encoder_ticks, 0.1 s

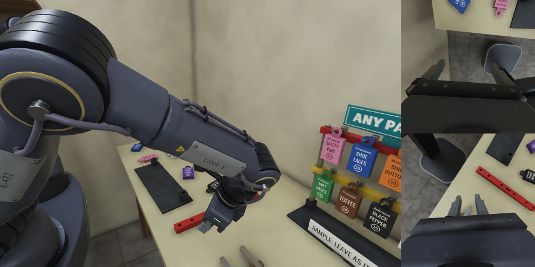R joints 26 34 9 88 -1 71 36, 444 -283 167, -19 46 -87, 79 59 14, 32. L joints 37 6 -10 102 -15 58 -41, 290 509 224, 0 0 -100, 0 -100 0, 110. Torso joints 511. Base. Camera 246 -620 559, 45 81 -38, 87 -49 -2
2346,2431,2155,3053,2032,2858,2457,32,2469,2114,1934,3208,1880,2713,1586,110,511,0,0,2048

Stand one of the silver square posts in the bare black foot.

2409,2485,2131,2965,2073,2903,2448,32,2469,2114,1934,3208,1880,2713,1586,110,511,0,0,2048
